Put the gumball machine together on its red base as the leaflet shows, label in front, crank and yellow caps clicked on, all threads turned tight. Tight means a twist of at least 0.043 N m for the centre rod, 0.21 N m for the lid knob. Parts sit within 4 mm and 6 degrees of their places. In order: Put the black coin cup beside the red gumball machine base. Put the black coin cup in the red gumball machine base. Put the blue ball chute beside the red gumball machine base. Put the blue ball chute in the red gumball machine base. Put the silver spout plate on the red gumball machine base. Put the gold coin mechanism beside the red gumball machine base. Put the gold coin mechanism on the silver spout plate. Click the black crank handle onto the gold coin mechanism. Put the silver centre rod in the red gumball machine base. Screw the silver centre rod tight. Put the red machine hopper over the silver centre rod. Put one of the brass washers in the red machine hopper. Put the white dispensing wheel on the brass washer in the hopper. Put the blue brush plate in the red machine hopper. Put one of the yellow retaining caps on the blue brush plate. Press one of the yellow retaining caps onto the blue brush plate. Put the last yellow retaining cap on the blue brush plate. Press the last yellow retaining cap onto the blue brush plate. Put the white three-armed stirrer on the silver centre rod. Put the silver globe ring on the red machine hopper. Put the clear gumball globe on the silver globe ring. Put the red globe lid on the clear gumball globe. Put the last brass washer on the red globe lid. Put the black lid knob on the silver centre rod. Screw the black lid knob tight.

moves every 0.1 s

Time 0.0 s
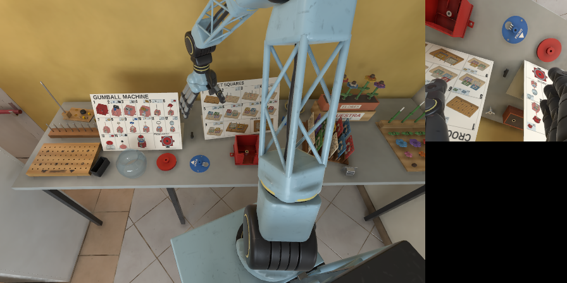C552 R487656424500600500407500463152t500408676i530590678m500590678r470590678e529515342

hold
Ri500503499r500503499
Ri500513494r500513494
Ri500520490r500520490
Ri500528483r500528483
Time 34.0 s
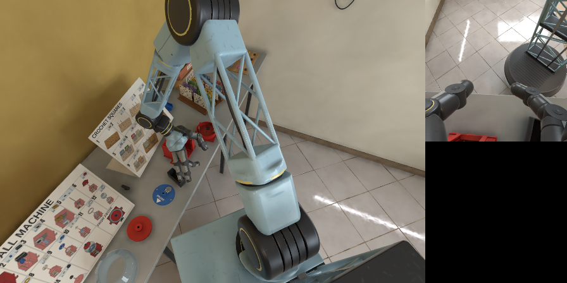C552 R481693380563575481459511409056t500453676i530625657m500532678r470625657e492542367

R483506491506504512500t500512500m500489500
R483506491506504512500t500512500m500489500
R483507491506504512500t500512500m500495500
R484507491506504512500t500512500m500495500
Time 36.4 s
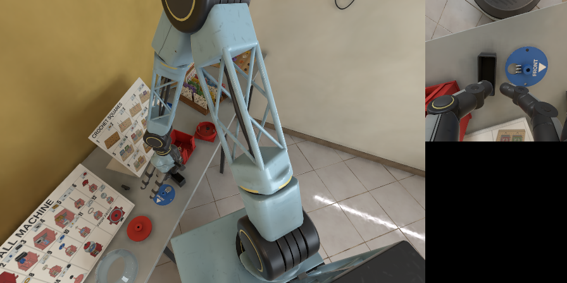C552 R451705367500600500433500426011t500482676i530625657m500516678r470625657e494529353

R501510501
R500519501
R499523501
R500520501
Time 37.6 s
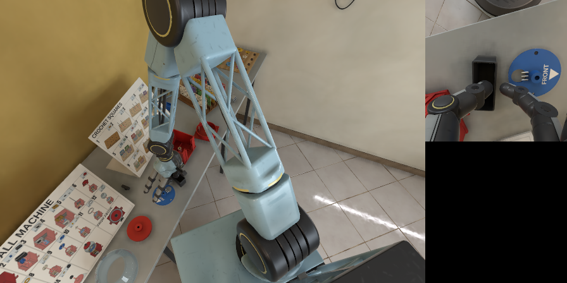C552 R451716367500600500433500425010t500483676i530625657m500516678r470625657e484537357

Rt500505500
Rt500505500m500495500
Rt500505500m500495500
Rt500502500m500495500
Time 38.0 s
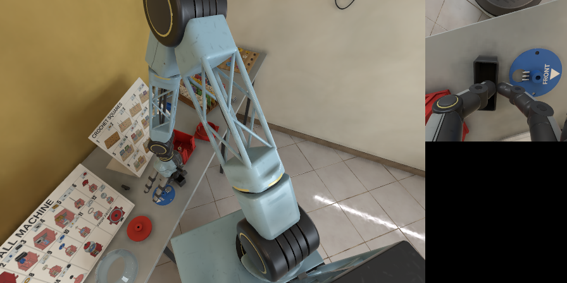C552 R451717368500600500433500425000t500488676i530625657m500511679r470625657e484537357

Rt500503498m500496498r500499501
Rt500507497i500496503m500490495r500494505
Rt500511494i500492507m500484491r500493506
Rt500511495i500492506m500484492r500492506
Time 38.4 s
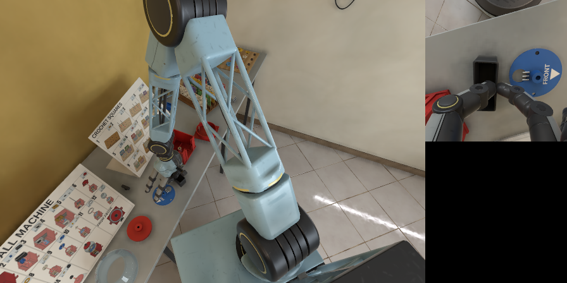C552 R451717368500600500433500425000t500489675i530620661m500509677r470619661e484537357

R500500500t500512495i500492506m500483492r500492506
Ri500492506r500492506
Ri500492505r500492505
Rt500511495i500492505r500492505
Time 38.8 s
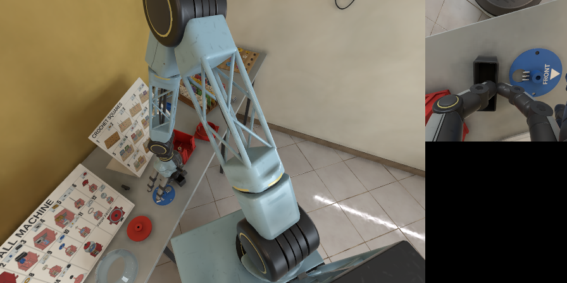C552 R451717368500600500433500425000t500489675i530610669m500509677r470609668e484537357

R500498500i500492505r500492505
R500491500i500492505r500492505
R500481500500501500500i500492505r500492505
R499469501501505500500i500494503r500493504
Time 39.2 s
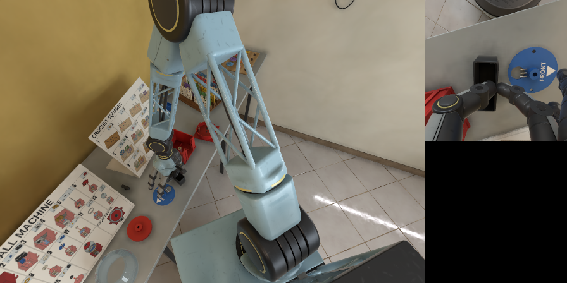C552 R451711368500600500432500426000t500489675i530600674m500509677r470600674e487535356

R496462503501511501500
R495467504500522502500
R496477505500531502500i500498501
R496484506500536503500
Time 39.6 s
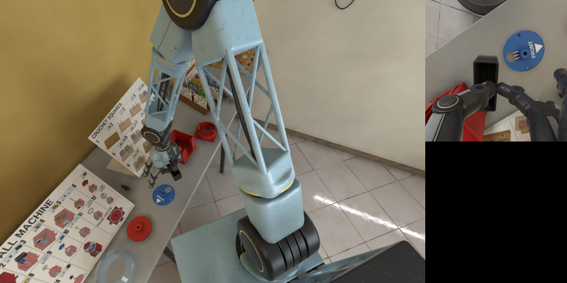C552 R449699369497600502412499453000t500489675i530597675m500509677r470597676e495526348

R495486506500537503500
R495486507499537503500
R496486509499537503500
R495486510499536504500
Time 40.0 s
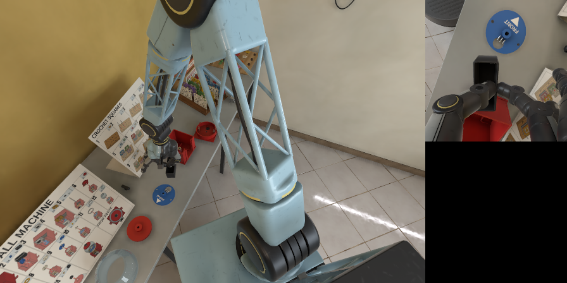C552 R447693373494600503400494505000t500489675i530596676m500509677r470597676e495522342

R495487510498536504500
R495488511498536504500
R495489512498537504500
R496489512498536504500
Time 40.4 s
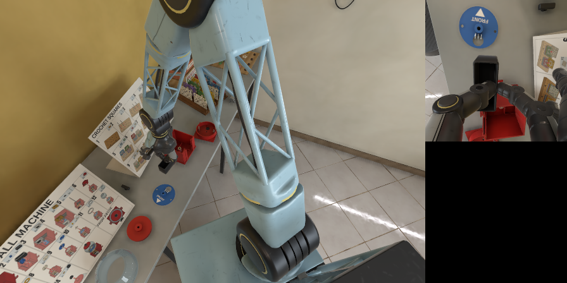C552 R445689377490599505417489555000t500489675i530596676m500509677r470597676e495519337

R497490513497536504500
R498491514497536505500
R498492515497536505500
R499493515496536505500
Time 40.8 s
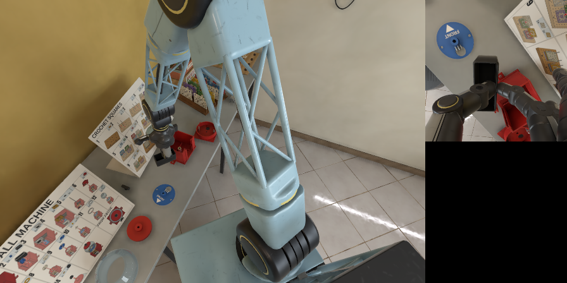C552 R444685384486599507457488589000t500489675i530596676m500509677r470597676e495518335

R501494516496536505500
R502495516495536505500
R502496516495536506500
R504497517495536506500
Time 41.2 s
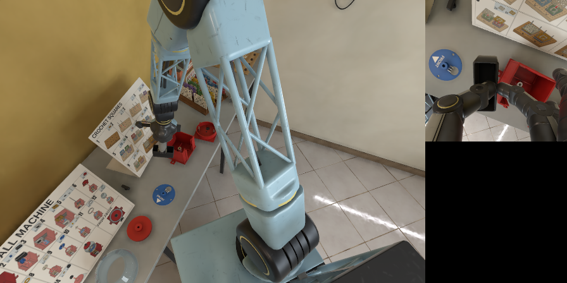C552 R444683390482598508508494599000t500489675i530596676m500509677r470597676e495518334

R505499517495536506500
R505499516494536506500
R505501516494536506500
R505502517493536506500
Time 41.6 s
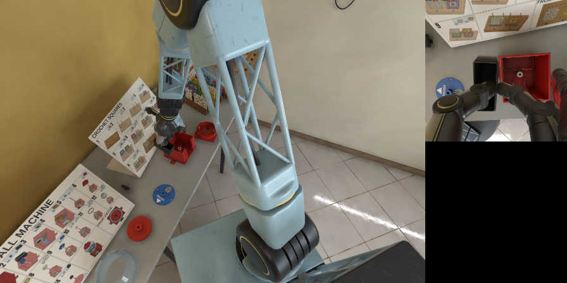C552 R446683397478597510557505582000t500489675i530596676m500509677r470597676e494519336

R505503516493535506500
R506503516493535506500
R506505515493535507500
R506506515492536507500
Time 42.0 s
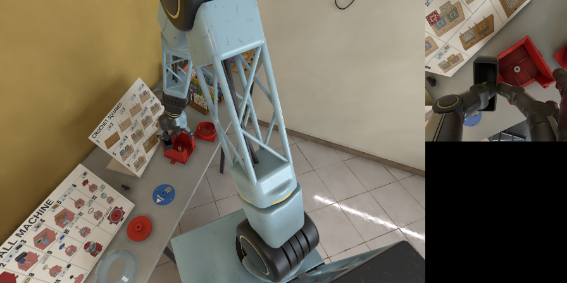C552 R449685404474596512589519542000t500489675i530596676m500509677r470597676e494520339

R506507514492535507500
R505507513492534507500
R506508513492534507500
R506508513492531507500
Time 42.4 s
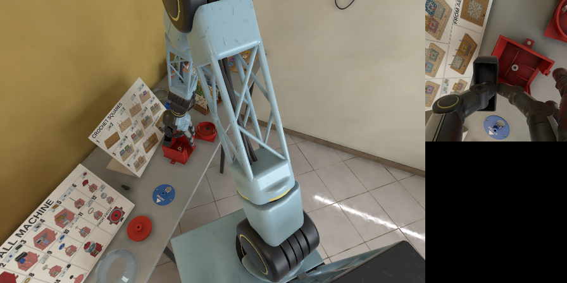C552 R451688409471595514595530492000t500489675i530596676m500509677r470597676e493523343

R505507511492527506500
R504505508494521505500
R503504506495516503500
R502502504497510502500
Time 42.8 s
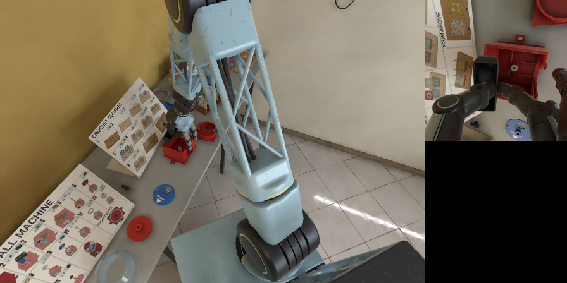C552 R452690412469594514586534463000t500489675i530596676m500509677r470597676e493525347

hold
R500500500
hold
hold
hold
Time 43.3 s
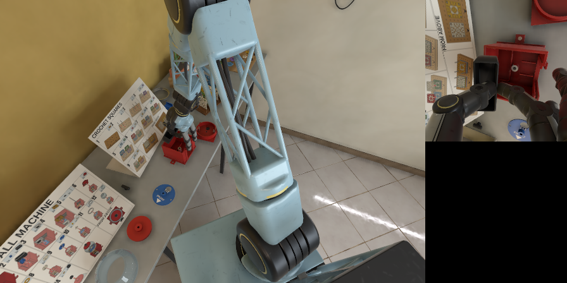C552 R452691413469594514586534462000t500489675i530596676m500509677r470597676e493526347

R503512498500502499500
R505524498501503499500
R504533498
R502533500500501500500
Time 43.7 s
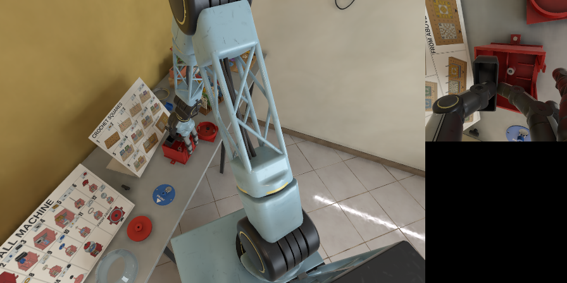C552 R454699412470594516585534460000t500489675i530596676m500509677r470597676e496530354

R500531500
R499528501
R500523501e536521535
R500516500
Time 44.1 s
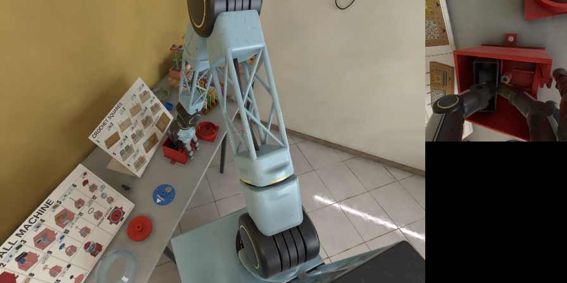C552 R454711412471594515585533459000t500489675i530596676m500509677r470597676e504539368

R499511501
R498508500
hold
hold
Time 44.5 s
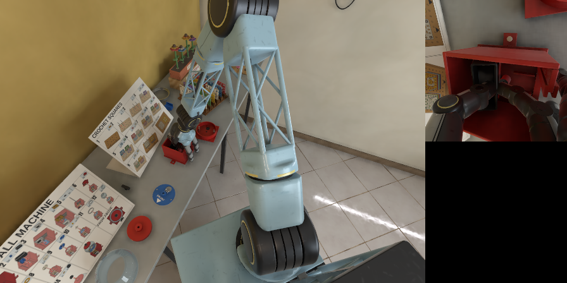C552 R453714412471594515585533459000t500489675i530596676m500510677r470597676e512543374

R499501500
R499501500
Rt500508497i500499500m500487495
Rt500503499m500496498
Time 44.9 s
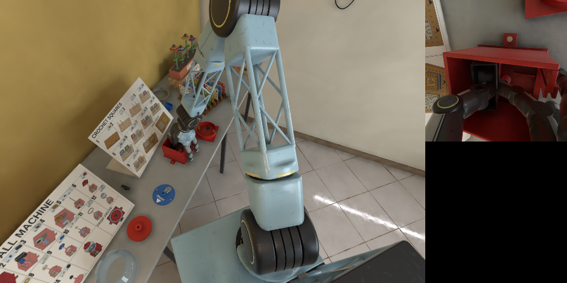C552 R453714412470594515585533459000t500489675i530595676m500510678r470597676e512543375

Rt500499500i500501500m500501500
Ri500501500
Rt500499500
Rt500499500m500500499
Rt500497500m500502500
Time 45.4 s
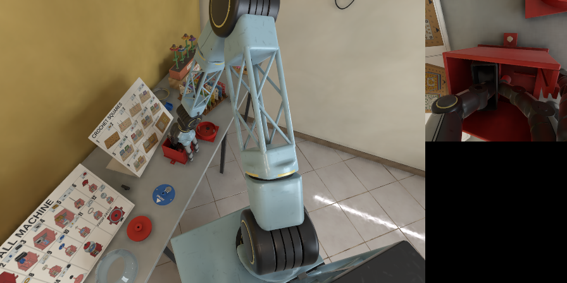C552 R453715412470594515585533459002t500487676i530597676m500512678r470597676e512544375

Rt500492500i500509495m500507500r500509495
Rt500491500i500516491r500516490
Ri500520487m500504500r500516490
Rt500498500i500518487r500516489
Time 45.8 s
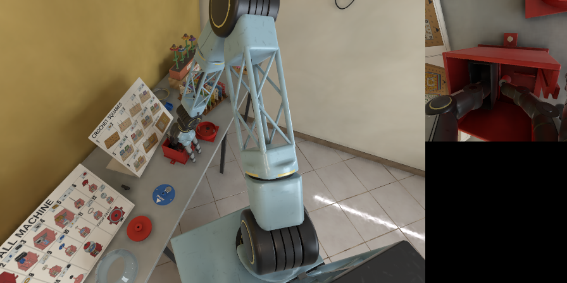C552 R453715412470594515585533459016t500479676i530613666m500518678r470612667e512544375

R500498500r500513490
R500497500i500508493r500510492
R500496500
R500496500
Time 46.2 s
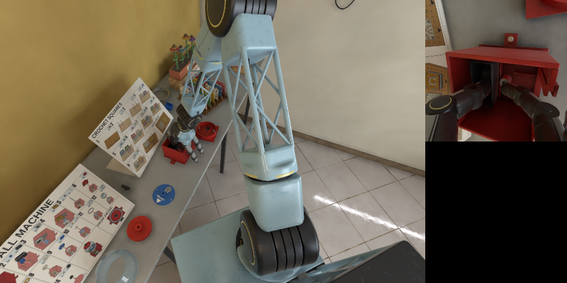C552 R453713412470594515585534459015t500479676i530623658m500518678r470624658e510542373

R500492500i500502499
R499486500r500501499
R499476500e472479469
R499469499e472475462
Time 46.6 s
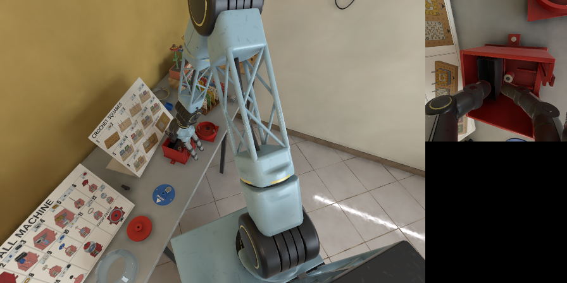C552 R453706413470594515585534459015t500480676i530625657m500518678r470625657e502537365

R500464499e474474459
R500465499e479477462
R500478500
hold
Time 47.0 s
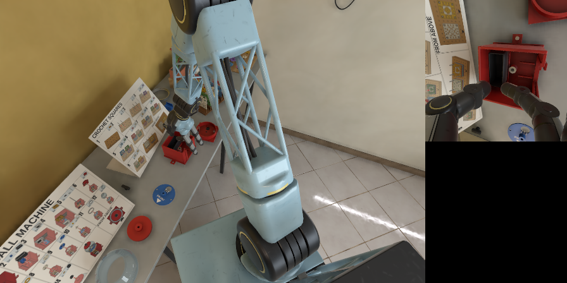C552 R453695413470594515585534459015t500480676i530625657m500518678r470625657e495528352

hold
hold
R500499499
hold
